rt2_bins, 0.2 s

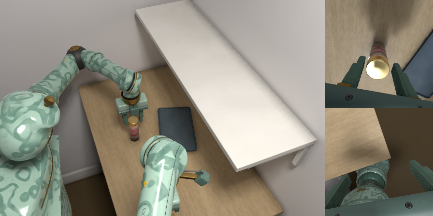R 433 -182 323, 0 0 -100, 0 -100 0, 110. L 432 283 111, 0 1 -100, 100 8 0, 50. Base. Camera 348 -500 1033, 17 65 -74, 97 -24 1

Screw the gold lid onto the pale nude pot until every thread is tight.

0 128 128 128 128 128 128 0 128 128 128 128 128 131 139 128 128 128
